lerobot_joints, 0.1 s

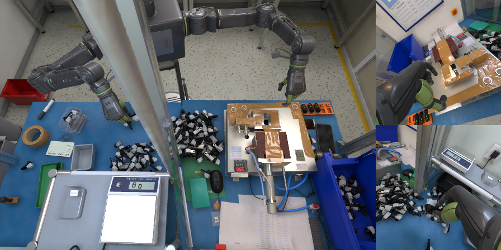R joints 86 62 -60 128 76 -82 71, 431 -167 237, 1 29 -96, 100 0 1, 0, tips 16 38 124, 17 55 126, 6 45 65, -10 42 58, -22 41 52. L joints 101 82 -84 85 99 -71 -5, 483 491 208, -2 -9 -100, -98 17 0, 40, tips 16 -9 116, 15 -85 117, 7 -43 74, -10 -40 66, -21 -39 59. Torso joints 446. Base. Camera 873 -2 1014, -41 7 -91, 24 97 -3
{"right_j1.pos": 86.1, "right_j2.pos": 61.6, "right_j3.pos": -60.2, "right_j4.pos": 127.6, "right_j5.pos": 76.2, "right_j6.pos": -82.4, "right_j7.pos": 70.6, "right_grip.pos": 0, "right_thumb_x.pos": 15.8, "right_thumb_y.pos": 38.0, "right_thumb_z.pos": 124.4, "right_index_x.pos": 17.1, "right_index_y.pos": 55.1, "right_index_z.pos": 126.2, "right_middle_x.pos": 6.2, "right_middle_y.pos": 44.9, "right_middle_z.pos": 64.9, "right_ring_x.pos": -10.0, "right_ring_y.pos": 42.0, "right_ring_z.pos": 57.6, "right_little_x.pos": -22.0, "right_little_y.pos": 41.5, "right_little_z.pos": 52.3, "left_j1.pos": 101.5, "left_j2.pos": 81.6, "left_j3.pos": -84.5, "left_j4.pos": 84.6, "left_j5.pos": 98.9, "left_j6.pos": -70.6, "left_j7.pos": -5.4, "left_grip.pos": 42, "left_thumb_x.pos": 15.7, "left_thumb_y.pos": -8.7, "left_thumb_z.pos": 116.0, "left_index_x.pos": 15.3, "left_index_y.pos": -84.5, "left_index_z.pos": 117.3, "left_middle_x.pos": 6.5, "left_middle_y.pos": -43.5, "left_middle_z.pos": 73.9, "left_ring_x.pos": -9.6, "left_ring_y.pos": -40.1, "left_ring_z.pos": 66.4, "left_little_x.pos": -21.1, "left_little_y.pos": -39.1, "left_little_z.pos": 59.5, "t1.pos": 445.8, "forward.pos": 0.0, "left.pos": 0.0, "turn_left.pos": 0.0}

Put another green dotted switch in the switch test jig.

{"right_j1.pos": 85.8, "right_j2.pos": 62.3, "right_j3.pos": -60.0, "right_j4.pos": 127.4, "right_j5.pos": 76.5, "right_j6.pos": -81.9, "right_j7.pos": 69.9, "right_grip.pos": 0, "right_thumb_x.pos": 17.1, "right_thumb_y.pos": 45.1, "right_thumb_z.pos": 122.3, "right_index_x.pos": 18.1, "right_index_y.pos": 46.6, "right_index_z.pos": 123.5, "right_middle_x.pos": 6.2, "right_middle_y.pos": 44.9, "right_middle_z.pos": 64.8, "right_ring_x.pos": -10.1, "right_ring_y.pos": 41.8, "right_ring_z.pos": 57.6, "right_little_x.pos": -21.4, "right_little_y.pos": 40.7, "right_little_z.pos": 53.1, "left_j1.pos": 101.6, "left_j2.pos": 81.4, "left_j3.pos": -84.4, "left_j4.pos": 85.1, "left_j5.pos": 98.4, "left_j6.pos": -70.8, "left_j7.pos": -4.7, "left_grip.pos": 42, "left_thumb_x.pos": 15.6, "left_thumb_y.pos": -8.5, "left_thumb_z.pos": 115.9, "left_index_x.pos": 15.3, "left_index_y.pos": -84.0, "left_index_z.pos": 117.5, "left_middle_x.pos": 6.5, "left_middle_y.pos": -43.9, "left_middle_z.pos": 73.1, "left_ring_x.pos": -9.6, "left_ring_y.pos": -40.0, "left_ring_z.pos": 66.2, "left_little_x.pos": -20.9, "left_little_y.pos": -39.0, "left_little_z.pos": 59.5, "t1.pos": 445.8, "forward.pos": -2.5, "left.pos": 10.9, "turn_left.pos": 0.0}
